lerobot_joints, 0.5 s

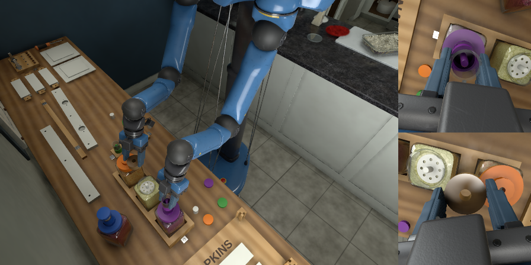R joints -30 40 75 -2 -96 6, 638 100 1099, 31 13 -94, 40 -92 0, 55. L joints 11 31 95 1 -106 -3, 645 323 1110, 34 4 -94, 13 -99 0, 36. Torso joints 794. Base. Camera 804 640 1913, -43 -45 -78, -74 68 1
{"right_j1.pos": -30.3, "right_j2.pos": 40.5, "right_j3.pos": 74.9, "right_j4.pos": -2.4, "right_j5.pos": -95.9, "right_j6.pos": 5.9, "right_grip.pos": 59, "left_j1.pos": 11.2, "left_j2.pos": 31.0, "left_j3.pos": 94.5, "left_j4.pos": 1.5, "left_j5.pos": -105.6, "left_j6.pos": -2.8, "left_grip.pos": 38, "t1.pos": 794.3, "forward.pos": 0.0, "left.pos": 0.0, "turn_left.pos": 0.0}

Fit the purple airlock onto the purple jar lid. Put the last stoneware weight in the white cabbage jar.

{"right_j1.pos": -31.9, "right_j2.pos": 43.6, "right_j3.pos": 66.0, "right_j4.pos": -1.9, "right_j5.pos": -89.6, "right_j6.pos": 5.5, "right_grip.pos": 51, "left_j1.pos": 11.1, "left_j2.pos": 30.9, "left_j3.pos": 94.7, "left_j4.pos": 1.4, "left_j5.pos": -105.6, "left_j6.pos": -2.8, "left_grip.pos": 25, "t1.pos": 794.4, "forward.pos": 0.0, "left.pos": 0.1, "turn_left.pos": 0.0}
